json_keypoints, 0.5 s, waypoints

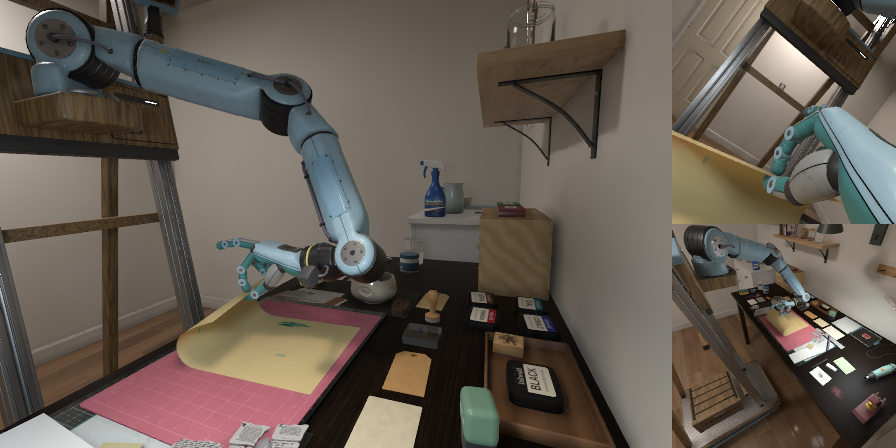R 526 -12 111, -71 -3 -70, -70 -2 71, 46, tips 19 30 125, 21 40 114, 4 142 112, -10 40 66, -22 40 60. Camera 943 -510 307, -41 90 -13, 91 41 -3
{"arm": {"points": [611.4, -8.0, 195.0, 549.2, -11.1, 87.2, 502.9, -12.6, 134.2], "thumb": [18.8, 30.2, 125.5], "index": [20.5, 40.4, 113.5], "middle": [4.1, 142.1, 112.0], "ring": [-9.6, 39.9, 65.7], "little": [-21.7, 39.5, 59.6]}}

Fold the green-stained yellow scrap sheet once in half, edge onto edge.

{"arm": {"points": [660.3, -6.3, 168.2, 626.0, -7.7, 50.4, 581.0, -9.1, 74.6], "thumb": [19.2, 33.7, 124.8], "index": [19.9, 38.4, 112.1], "middle": [4.1, 141.5, 112.0], "ring": [-9.6, 39.8, 65.6], "little": [-21.6, 39.5, 59.7]}}
